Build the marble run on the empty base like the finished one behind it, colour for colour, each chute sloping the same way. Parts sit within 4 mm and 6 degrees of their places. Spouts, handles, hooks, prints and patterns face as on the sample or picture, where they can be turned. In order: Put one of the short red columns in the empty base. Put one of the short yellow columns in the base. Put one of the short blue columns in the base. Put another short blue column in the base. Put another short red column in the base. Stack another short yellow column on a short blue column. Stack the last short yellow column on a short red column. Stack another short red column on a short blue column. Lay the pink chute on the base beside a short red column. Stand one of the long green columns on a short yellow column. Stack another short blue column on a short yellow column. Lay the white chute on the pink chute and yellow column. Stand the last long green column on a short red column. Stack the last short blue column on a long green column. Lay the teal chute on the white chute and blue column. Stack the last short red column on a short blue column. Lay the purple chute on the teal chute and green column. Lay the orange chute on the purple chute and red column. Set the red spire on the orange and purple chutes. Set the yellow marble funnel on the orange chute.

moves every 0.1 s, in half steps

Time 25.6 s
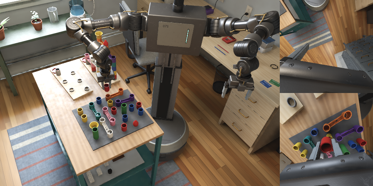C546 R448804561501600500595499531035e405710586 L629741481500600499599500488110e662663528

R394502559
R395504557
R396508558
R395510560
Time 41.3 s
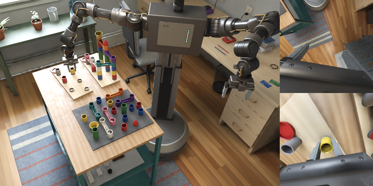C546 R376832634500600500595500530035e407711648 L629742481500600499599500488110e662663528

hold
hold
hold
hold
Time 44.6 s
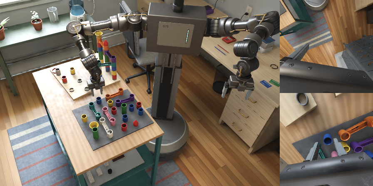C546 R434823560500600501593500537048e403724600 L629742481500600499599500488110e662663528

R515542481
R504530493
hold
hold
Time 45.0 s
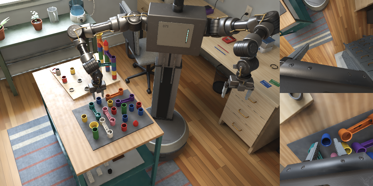C546 R435827559500600500593500536048e404727596 L628741481500600499599500488110e662663528

hold
hold
R497522496
R496540498
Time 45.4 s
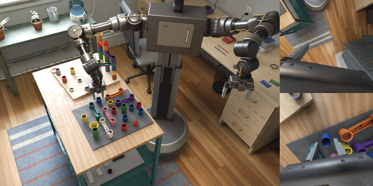C546 R435829559500600500593500537048e404728596 L629741481500600499599500488110e662663527

R498548499
R499542497
R499528497
hold
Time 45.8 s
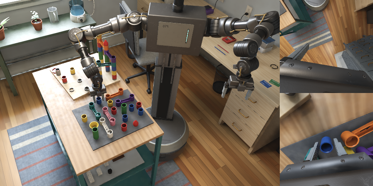C546 R435836559500600500593500537048e405731594 L628741481500600499599500488110e662663528

hold
R499502497
hold
R497504496500498500460
R499504497500498500460
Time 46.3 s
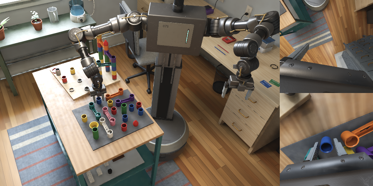C546 R435836559500600500593500537044e405731594 L629741481500600499599500488110e662663528

R499504497500500500460
R499502497500500500490
R499502497500500500490
R499502497500500500490
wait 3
R498504499
hold
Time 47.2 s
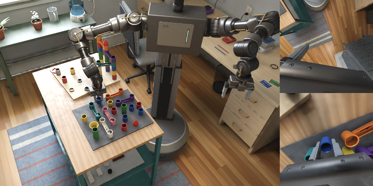C546 R435836559500600500593500537035e405731595 L629741481500600499599500488110e662663528

hold
hold
R499490497
R497474501
R485456515
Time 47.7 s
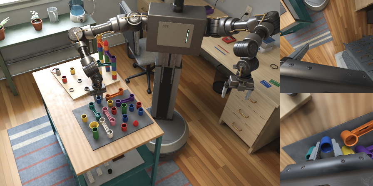C546 R435833559500600500593500537035e405730596 L628741481500600499599500488110e662663528

R470448534
R451448558
R438458578
R429470589
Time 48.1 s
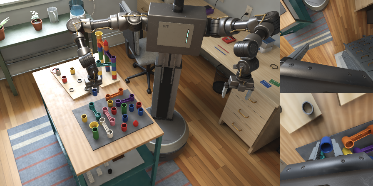C546 R427823569500600500593500537035e401721610 L629742481500600499599500488110e662663527

R426478592
R424486591
R424494591
R424500591e521450604
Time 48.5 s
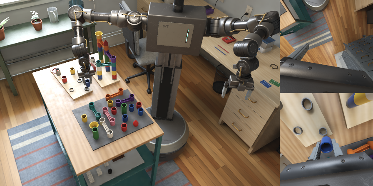C546 R412819588500600500593500537035e402711630 L629741481500600499599500488110e662663527

R424506591
R428514588
R432522584
R447532565
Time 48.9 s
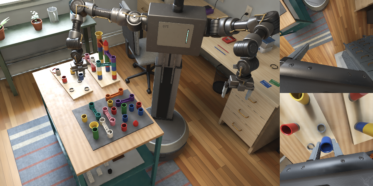C546 R398821606501600500593500537035e405706642 L629741481500600499599500488110e662663528

R464538542
R481534519
R493526505
R499514497
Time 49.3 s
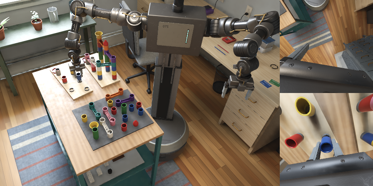C546 R393828612500600500593500537035e405707641 L628741481500600499599500488110e662663528

hold
R499502497
hold
hold
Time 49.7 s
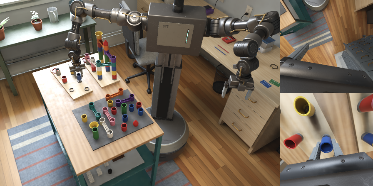C546 R393828612500600500593500537035e405707640 L629741481500600499599500488110e662663528

R500508496
R500512496502500501500
R499516497
R499516497
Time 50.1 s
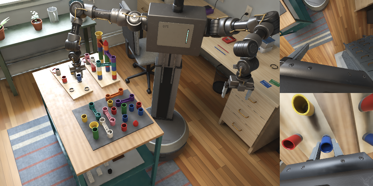C546 R393830612500600501593500537035e404708639 L629741481500600499599500488110e662663528

R501520498
R501522498
R499526497
R499528497
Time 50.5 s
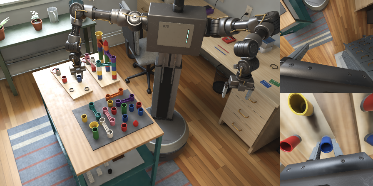C546 R393832612500600500593500537035e404709637 L629742481500600499599500488110e662663528

R499526497
hold
R499516497
R499508497
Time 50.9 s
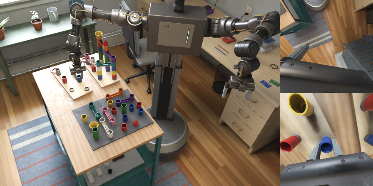C546 R393832612500600500593500537035e404710637 L629742481500600499599500488110e662663528

R499506497
hold
hold
hold
